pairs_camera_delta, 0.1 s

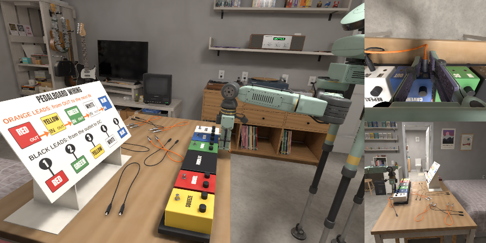R 188 105 911, -5 94 33, -19 31 -93, 18. Base. Camera 1216, 5 -94 -33

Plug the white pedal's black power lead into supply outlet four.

position x=+0 y=-2 z=-1 rotation rx=+0.1 ry=+0.0 rz=+0.1 grip=+9 | base forward=+0 left=+0 turn_left=+0.0
